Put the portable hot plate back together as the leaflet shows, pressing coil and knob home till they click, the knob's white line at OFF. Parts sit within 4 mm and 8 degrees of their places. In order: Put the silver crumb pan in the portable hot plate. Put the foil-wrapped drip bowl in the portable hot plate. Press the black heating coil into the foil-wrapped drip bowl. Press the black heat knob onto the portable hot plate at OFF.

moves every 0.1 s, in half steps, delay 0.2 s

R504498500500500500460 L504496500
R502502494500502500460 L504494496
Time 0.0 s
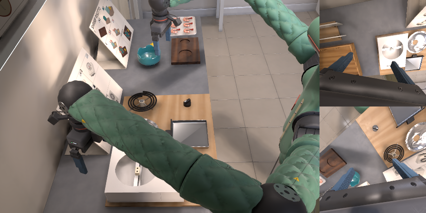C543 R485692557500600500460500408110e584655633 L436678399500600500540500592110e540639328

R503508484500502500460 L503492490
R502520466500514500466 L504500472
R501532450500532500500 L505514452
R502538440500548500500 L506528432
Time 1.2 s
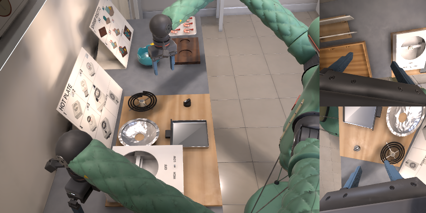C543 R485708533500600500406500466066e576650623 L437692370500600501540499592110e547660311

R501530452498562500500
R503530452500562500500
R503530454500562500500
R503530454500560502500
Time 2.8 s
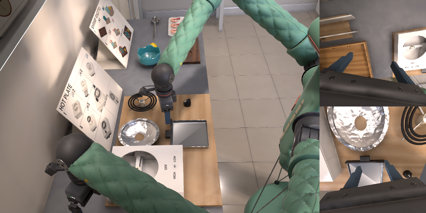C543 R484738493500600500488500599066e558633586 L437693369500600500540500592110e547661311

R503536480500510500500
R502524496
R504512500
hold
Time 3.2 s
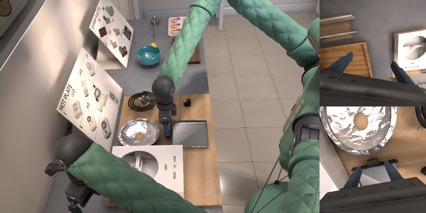C543 R484747487500600500504500600066e554634577 L437693369500600500540500592110e547661311

hold
hold
hold
hold
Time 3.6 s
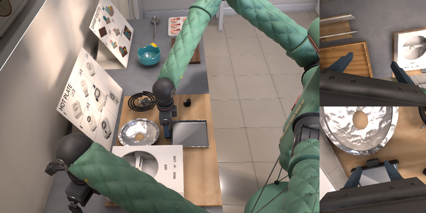C543 R485748486500600500503500600066e553635577 L437693369500600500540500592110e547661311

hold
R504496502
R506496502 L506492502
R506494502 L508492503
hold
R502496502
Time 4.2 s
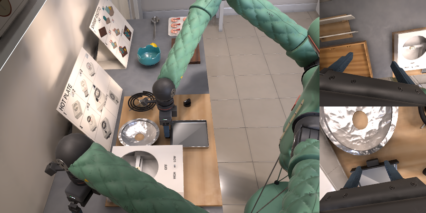C543 R485748487500600500503500600066e553634577 L437693369500600500540500592110e547661311

hold
hold
R502510500
R500522500e481518487
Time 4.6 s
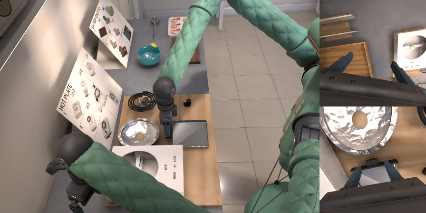C543 R485748487500600500503500600066e553634577 L438692369500600500540500592110e547661311

R500532500e477522484
R502532500e477526486
R504528500e479526491
R502520500e481522491
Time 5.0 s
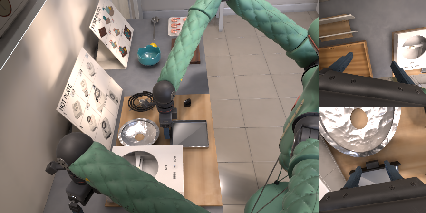C543 R484752487500600500503500600066e552636576 L438692369500600500540500592110e547661311

R502508500e484516493
Re488514493
hold
R504496502500500500460
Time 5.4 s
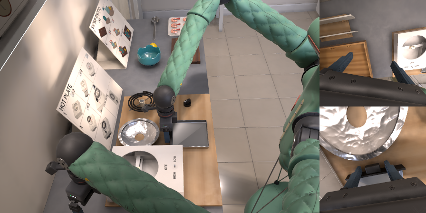C543 R484757487500600500503500600066e550638575 L438692369500600500540500592110e547661310

R502496502500500500460
R502498500500500500460
R502498500500500500460
R504498500500500500460
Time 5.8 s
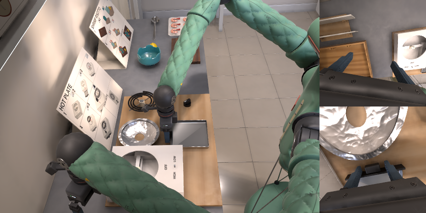C543 R485757487500600500503500600062e550638575 L438692369500600500540500592110e547661311

hold
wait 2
R502484502
R506466500500498500500
R522444493498488500500
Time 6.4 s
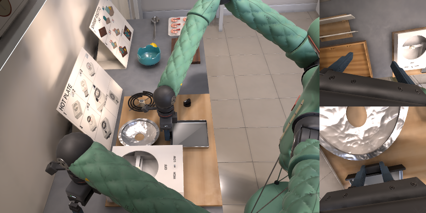C543 R485757487500600500503500600039e550638575 L438692369500600500540500592110e547661311

R543432487498474500500
R553436483500462500500
R551456481500456500500e505496508
R549468481500452498500
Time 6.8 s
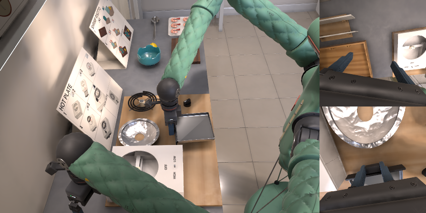C543 R490746485500600500491500600039e554634578 L438692369500600500540500592110e547661311

R545474483500452498500
R545478483500452498500
R547480483500452500500
R549482479500452500500
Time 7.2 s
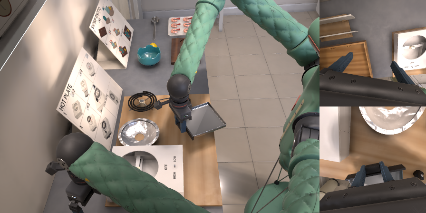C543 R500740481500600500457500590039e557632582 L437693369500600500540500592110e547661311

R549484479500454498500
R548484477500454498500e488514497
R548486477500452500500
R548488477500452500500
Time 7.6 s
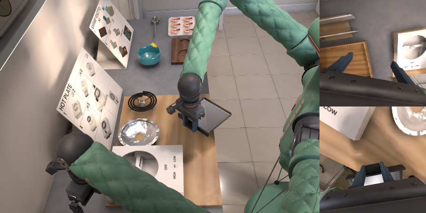C543 R509737477500600500429500570039e557634584 L438692369500600500540500592110e547661311

R548490477500452498500
R548492475500452498500
R548494473502452500500
R546496473502452500500e481512485
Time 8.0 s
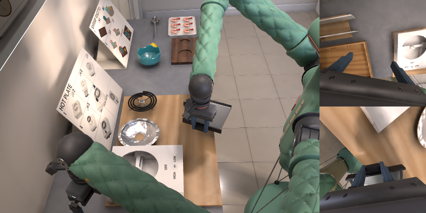C543 R519735472500600500409500541039e556636585 L438692369500600500540500592110e547661311

R546496473500452500500
R546498473500454500500
R544498471500454500500
R544500471500452498500
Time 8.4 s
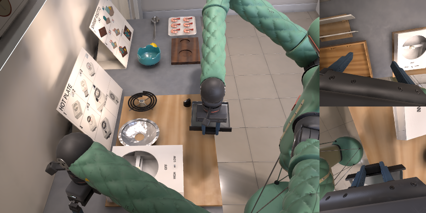C543 R528735466500600501400500507039e553638583 L438692369500600500540500592110e547661311

R544502469500452498500
R542506469502454500500e474518468
R542506467502452500500e472520464
R540508467500452500500e470526466
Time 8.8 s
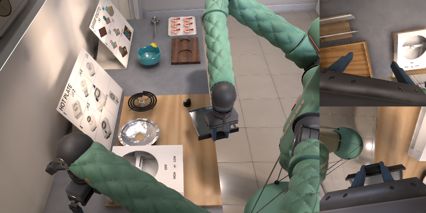C543 R537736460500600500404500472039e549642580 L437692369500600500540500592110e547661311

R538510464500450500500
R534512464500452502500
R532514464500452500500
R533516462500452500500
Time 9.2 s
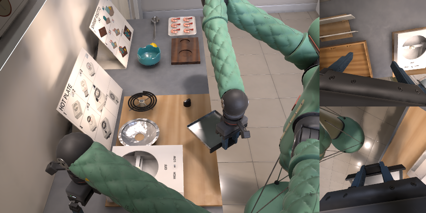C543 R545738452500600501420500440039e544646573 L438692369500600500540500592110e547661311

R529518462500454502500e471530454
R527522460500452502500e471530452
R521522459500452500500e471536452
R515526459500452500500
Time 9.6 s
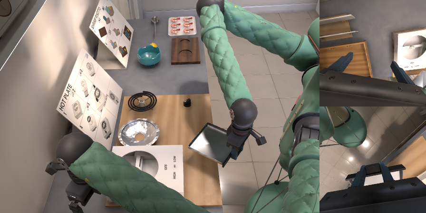C543 R550742444499600501445500417039e538651565 L437692369500600500540500592110e547661311

R507530456500454500500
R491534455500458502500
R475536456500464502500
R462526469500476502500
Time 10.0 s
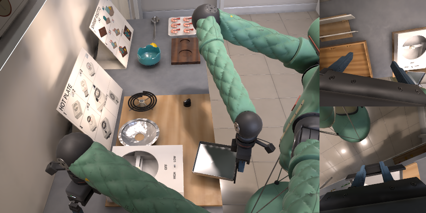C543 R552749435499600500477500403039e533659555 L438692369500600500540500592110e547661311

R455514485500488502500
R468502498
R486498501
hold
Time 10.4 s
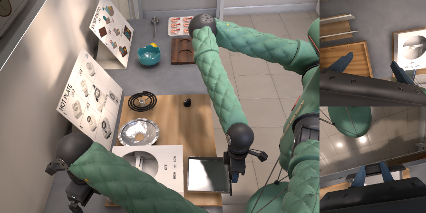C543 R544754429499600500492500400039e529666550 L437693369500600500540500592110e547661311

hold
hold
hold
hold
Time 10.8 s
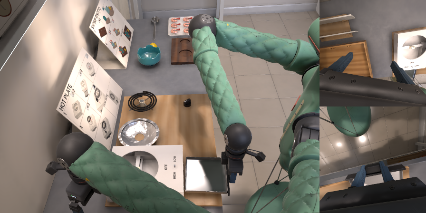C543 R543754429499600500492500400039e529666550 L438692369500600500540500592110e547661311

R498496502
R492496501
R492496499
R494496496
R496496496500498502500
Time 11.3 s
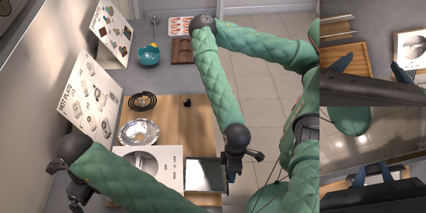C543 R542754429499600500492500400039e529666550 L438692369500600500540500592110e547661311

R494498502500496502500
R493498508500494500500
R493496510e498508506
Re498504500
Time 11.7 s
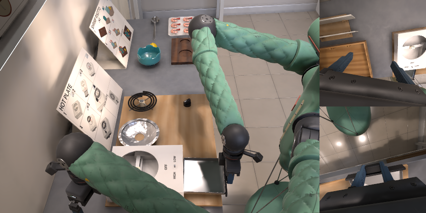C543 R540754429498600500493500400039e529667550 L438692369500600500540500592110e547661311

R500496502500498502500
hold
hold
R490496505
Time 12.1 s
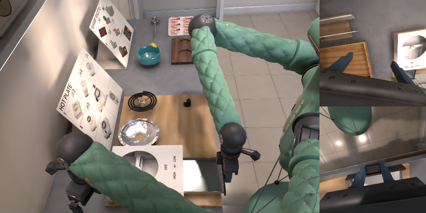C543 R539754430499600500495500400039e529667551 L438692369500600500540500592110e547661311

R475496508500498500500
R453496511
R435496510500498502500
R411496510
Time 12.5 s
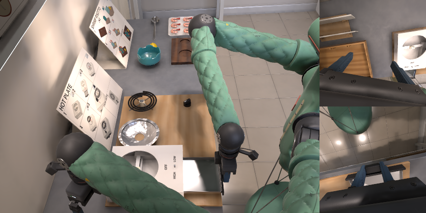C543 R537754430499600500496500400039e529668552 L438692369500600500540500592110e547661311

R403498508e494520502
R407498506e492522495
R418496505e493518490
R436496504e493518490
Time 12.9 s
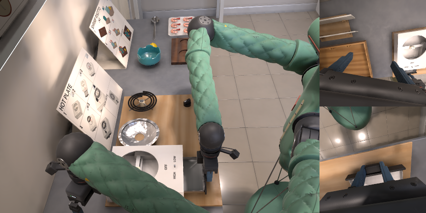C543 R519754432499600500497500400039e528671555 L437692369500600500540500592110e547661311

R456496503e493518490
R476496502e495512490
R490496501500500500519e497506490
Re497508492
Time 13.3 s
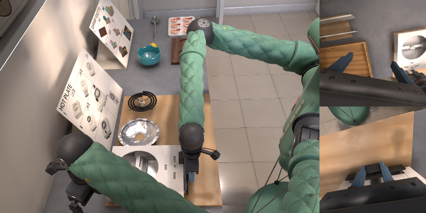C543 R505754432499600500497500400039e527673554 L438692369500600500540500592110e547661311

hold
hold
R502498502
hold
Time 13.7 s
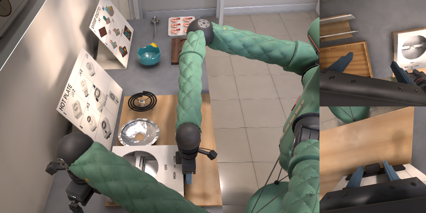C543 R503754432499600500497500400058e527673554 L438692369500600500540500592110e547661311

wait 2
R504484500
R504470500
R506464504
R511464513498502502460
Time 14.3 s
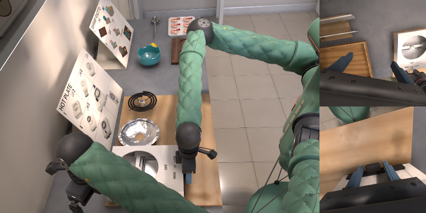C543 R503753433499600500497500400058e527673554 L437692369500600500540500592110e547661311

R520460533492508501500
R526454556484514501500
R525456576472524502500
R518462589462534506500e546522651
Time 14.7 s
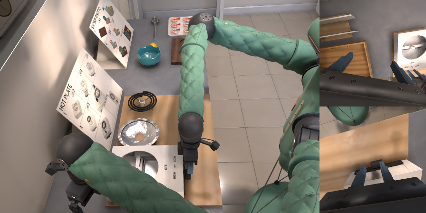C543 R506745437498600496493496400029e530670560 L437692369500600500540500592110e547661311

R506472595457538509500
R494478600457538513500
R480488599459538515500
R468496598459538517500
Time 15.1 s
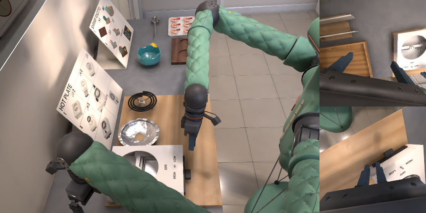C543 R508738455489595471471469409018e539672590 L438692370500600500540500592110e547661311

R460502598461538521500
R454506597462538524500
R446510595464538526500e572582593
R440514590466538528500e563596574
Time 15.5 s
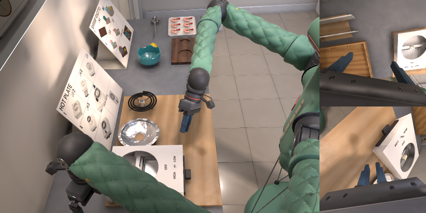C543 R500738476466580451456440433018e555683619 L438692369500600500540500592110e547661310

R434518590470538532500
R435522582474532530500
R439522568482524523500
R449520547491514513500e515560511
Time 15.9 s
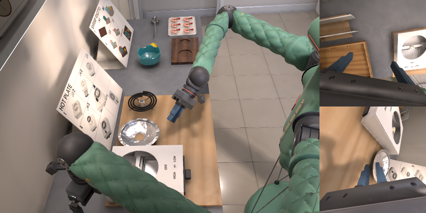C543 R487742494439559447456419462018e570702637 L438692369500600500540500592110e547662310

R463516518
R474514500500502502500
R488506493
R496502498
